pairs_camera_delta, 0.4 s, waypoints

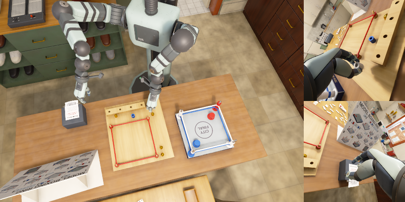R -341 -15 1041, 1 41 91, -37 85 -37, 18, tips 12 18 104, 13 61 105, 5 36 62, -8 34 55. L -7 32 1157, 0 40 92, 25 -89 39, 14, tips 12 -26 104, 20 -53 105, 5 -52 105, -8 -34 50. Base. Camera 1137, -1 -40 -92

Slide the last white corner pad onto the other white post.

R: position x=+1 y=+1 z=+0 rotation rx=+0.0 ry=-0.1 rz=+0.0 grip=+1 thumb thumb_x=+0 thumb_y=+0 thumb_z=+0 index index_x=+0 index_y=+0 index_z=+0 middle middle_x=+0 middle_y=+0 middle_z=+0 ring ring_x=+0 ring_y=-1 ring_z=-1 | L: position x=+59 y=+50 z=-55 rotation rx=+0.1 ry=+0.2 rz=+0.4 grip=-14 thumb thumb_x=+1 thumb_y=-7 thumb_z=-2 index index_x=-1 index_y=+4 index_z=-1 middle middle_x=+0 middle_y=+2 middle_z=-1 ring ring_x=+0 ring_y=-1 ring_z=-2 | base forward=+0 left=+0 turn_left=+0.0
